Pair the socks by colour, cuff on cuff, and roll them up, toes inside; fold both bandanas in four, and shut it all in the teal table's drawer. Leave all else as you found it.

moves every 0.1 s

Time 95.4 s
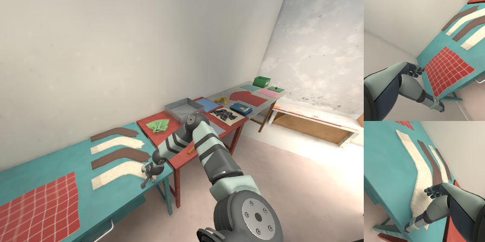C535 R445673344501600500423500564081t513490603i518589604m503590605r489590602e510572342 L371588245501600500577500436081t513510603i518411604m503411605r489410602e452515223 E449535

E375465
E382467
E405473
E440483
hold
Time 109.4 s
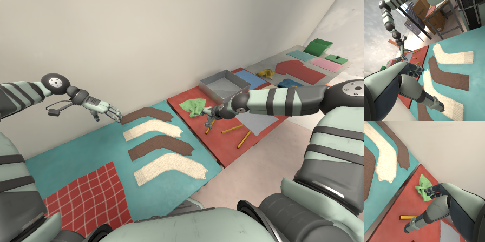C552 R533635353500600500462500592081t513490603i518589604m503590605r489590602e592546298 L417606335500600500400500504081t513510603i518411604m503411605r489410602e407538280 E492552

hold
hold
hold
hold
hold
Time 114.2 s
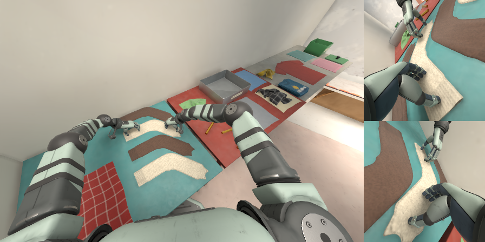C552 R484671363500600500408500538062t513502605i518576605m503577605r490578602e547579316 L419671360500600500416500446062t513498604i518424605m503423605r490423602e412588292 E492552

R501502498 L501501498m500501500
hold
hold
hold
R500500499
R500501499 L501501497
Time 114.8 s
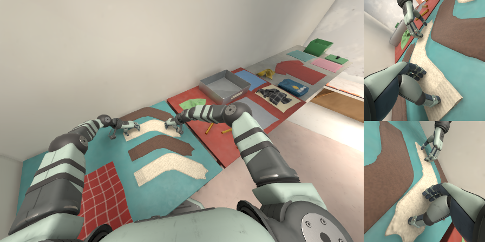C552 R484672363500600500407500538062t513502605i518576605m503577605r490578602e547579316 L418671360500600500416500446062t513498604i518424605m504423605r490423602e412589292 E492552

R501502499 Lt500500501
R501502499
R501502499 L501502497
R500502499
R500502499
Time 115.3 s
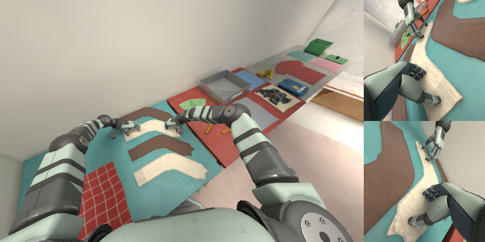C552 R484673363500600500408500538062t513502605i518576605m503577605r490578602e546581316 L418671360500600501416500446062t513498605i518424605m504423605r490423602e412589292 E492552

R500502499 Li500499501
R501502499 Lm500501501
hold
R501502499 L501502498t500498500i500503500m500502500r500503500
Rt500501500 Lt500491500i500507500m500504500r500506500
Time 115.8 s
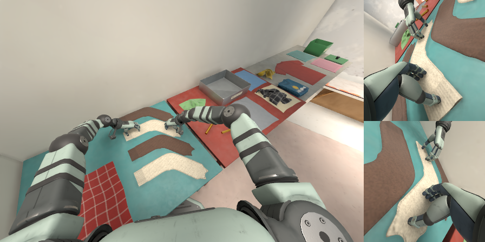C552 R484673363500600500407500538063t513501605i518576605m503577605r490578602e546581316 L418671360500600501416500446061t513498605i518424606m503423605r490423602e412590292 E492552

L501502497t501482500i500511500m500506500
Lt501481499i500511500m500506500r500505500
Ri500501500 Lt501489499i500507499m500505500r500505500
Lt500493498i500508498m500508499r500507500
Rt500502500 Lt500498499i500507499m500508500r500509500
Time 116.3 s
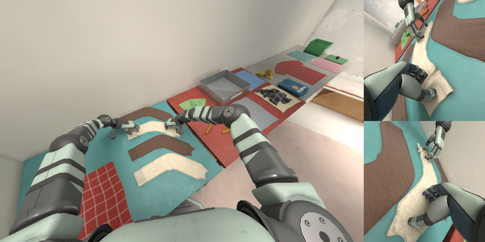C552 R483673363500600500407500538063t513501604i518576605m503577605r490578602e546581316 L418671360500600500416500446036t513481604i518435605m504431605r490432602e412589292 E492552

R501502499t500504500i500496500m500497500r500497500 L501502498t500492498i500510499m500509499r500510500
R500502500t500506500i500494500m500495500r500495500 L502502499t502478493i500516497m500511498
R498502500i500494500 L503502499t504465484i499523492m500514496r500506500
R498502500t500506500i500494500m500495500r500495500 L503501499t504469484i499522492m500513496r500505500
R499502500t500506500i500494500m500495500r500495500 L503501499t503480489i499518494m500511498r500506500
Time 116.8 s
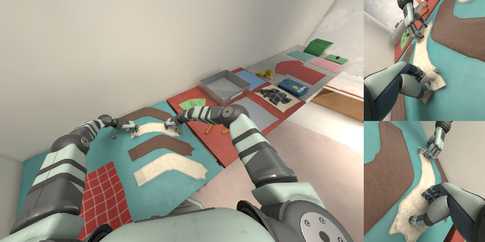C552 R482673364500600500407500538055t512505604i517571605m504573605r490573602e545581316 L419672361500600500416500446002t514462598i517448603m504448602r490443602e412590292 E492552

R499502500t500506500i500494500m500495500r500495500 L504501500t503481489i500519493r500506500
R499503500t500506500i500495500m500495500r500495500 L504501500t503479488i500520492m500508498r500505500
R498503500t500505500i500495500m500495500r500495500 L504502500t504477486i501521491m501509497r500505500
R498503500t500506500i500495500m500495500r500495500 L504502499t503477486i497522491m501510497r500505500
R499503499i500496500m500495500r500495500 L504502499t503478487m501510497r500504500
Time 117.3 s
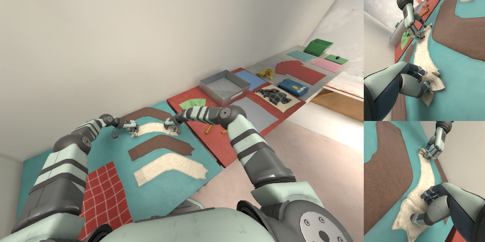C552 R481673365500600501407500538043t512510604i517563605m504566605r490565602e543582316 L420672362500600500416500446000t513460599i519450604m504451603r490451602e413591292 E492552

R499502500t501505500i500496500m500496500r500495500 L504502500t505478486i497522490r500503500
R498503500t501505500i500496500m500496500r500495500 L505502500t505476485i497523489m500511495r500503500
R498503500t501505500i500496500m500496500r500495500 L505502500t505475485r500503500
R498502500i500496500m499496500r500495500 L505502500m501511495
R498502500t500505500i500496500m499496500r500495500 L504502500t506475484i497524488
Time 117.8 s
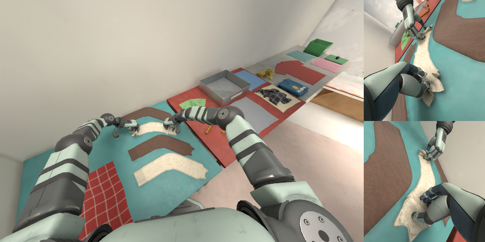C552 R480673365500600500407500538033t512514604i517558605m504561605r490558602e542583316 L422672363500600500416500446000t512461600i519451605m502452604r490455602e414591293 E492552

R498503500t500505500i500496500m500496500r500495500 L504502500t506475483m502512495r500501500
R498503500t500505500i500496500m500496500r500495500 L505502499t505474483r500501500
R498502500t500505500i500497500m500496500r500495500 L505502499t505474483
R498502500t501505500i500497500m500496500r500495500 L505502500i497525488r500502500
R498502500t501506500i500497501m500496501r500495500 L504502500m501513494
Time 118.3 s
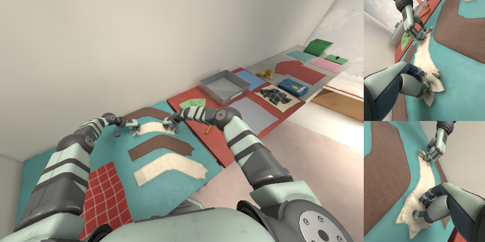C552 R478673366500600500407500538023t512518604i517552605m503554605r490551602e540584315 L423671364500600500416500446000t513461600i519451605m503452605r490456603e415592293 E492552

Ri500497501m500496501r500495500 L504502499
R500503499t500506500i500496500m500496500r500494500 Lt506473482i497526487
Rt500506500i500495500m500495500r500494500 Lt506472482
Rt500506500i500495500m500495500r500494500 Lr500501499
Rt500506500i500495500m500495500r500494499 L503502498m502513494
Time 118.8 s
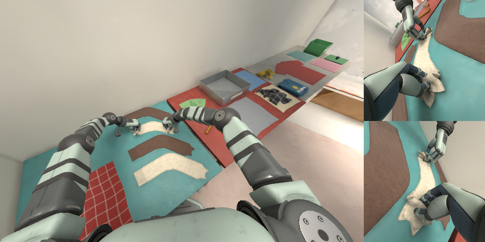C552 R477673366500600501407500538010t512524605i517545606m503547605r490542603e539584315 L424671364500600500416500446000t512461601i519451606m502453605r490458603e415592293 E492552

Rt500506500i500494499m500495500 Lt506471481r500501500
Rt500507500i500494499m500495500 Li497526486r500501500
R501502498t500508500m500495500r500499500 Lm499514493
Rt500503499m500494500 L502502497
Rt501518494i499492497m501495497
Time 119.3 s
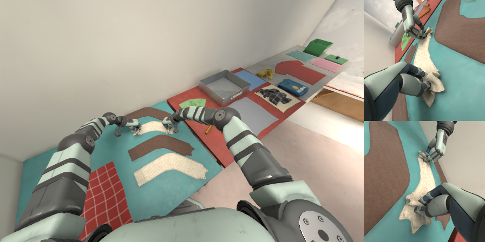C552 R477673366500600500407500538002t512527606i518541605m503542606r489538602e539584315 L424671364500600501416500446000t514461601i519451606m507452606r489459602e415591293 E492552

Rt504534484i498483491m501490494
Rt507545472i497476485m502487491
R502503498i497476485
hold
hold
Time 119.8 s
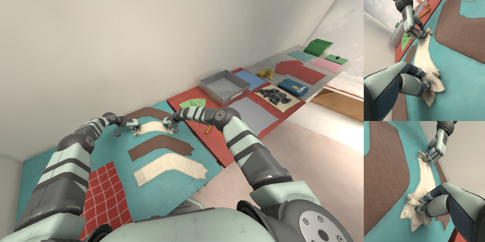C552 R477673366500600501407500538000t513529605i518540605m502541605r489538602e540584315 L424671364500600501416500446000t514461601i519451606m507452606r489459602e415591293 E492552

Rm502487492
R502501499 L502501497
R502496499 L501495497
R501490498 L501489497
R501485498 L501484498
R502483498 L502482497
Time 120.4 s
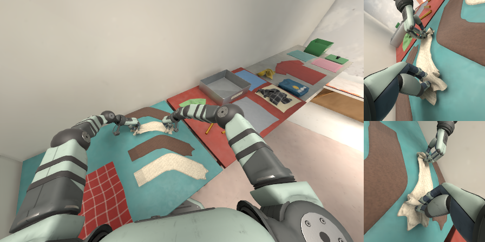C552 R477669365500600500407500538000t513530605i518540605m504542605r489538602e541580315 L424667363500600500416500446000t514461601i519451606m507452606r489459602e415586293 E492552

R502482499 L502482497
R501483498 L502483498
R501482497 L502482496
R503482495 L503480494
R504480494 L504479493
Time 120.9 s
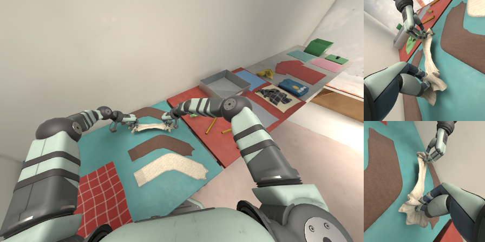C552 R478659364500600500408500538000t513530605i518540605m504542605r489538602e544572315 L425657362500600500416500446000t514461601i519451606m507452606r489459602e415574294 E492552

R504480493 L504480492
R504480494 L504480493
R505482493 L504481493
R507486487 L507486487
R510491480 L510491479
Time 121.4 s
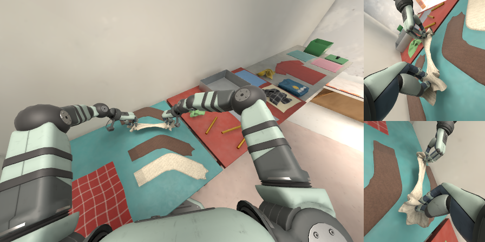C552 R480651361500600500408500538000t513530605i518540605m504542605r489538602e549562315 L427649358500600500416500446000t514461601i519451606m507452606r489459602e417560294 E492552

R513493477e518489498 L512492476
R513495477e519493498 L512493476
R513497476 L513496475499499501500
R513500474 L513499474
R514500474 L513500473
